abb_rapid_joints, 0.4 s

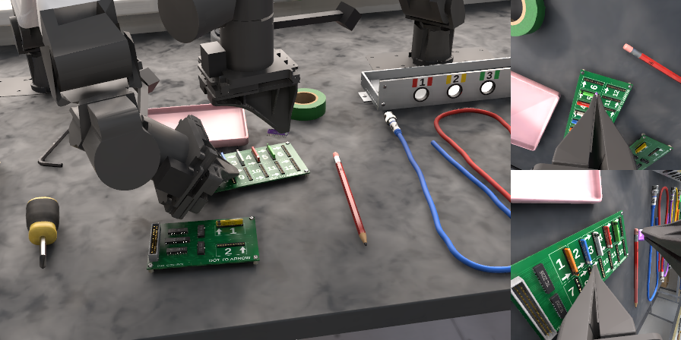R joints 22 37 96 39 40 14, 365 -31 775, -19 75 -63, -11 62 77, 0. L joints 46 34 76 70 88 -26, 329 36 811, -3 -2 -100, 95 30 -4, 1. Camera 987 -26 1176, -84 3 -55, 7 100 -4
T_ROB_R: MoveAbsJ [21.6,36.7,96.0,38.5,39.8,14.0], vmax, fine, tool0;
T_ROB_R: g_MoveTo 0.0;
T_ROB_L: MoveAbsJ [46.3,34.0,76.3,70.1,87.6,-26.1], vmax, fine, tool0;
T_ROB_L: g_MoveTo 1.4;

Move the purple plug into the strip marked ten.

T_ROB_L: MoveAbsJ [51.5,29.5,84.7,63.7,95.3,-62.5], vmax, fine, tool0;
T_ROB_L: g_MoveTo 0.0;
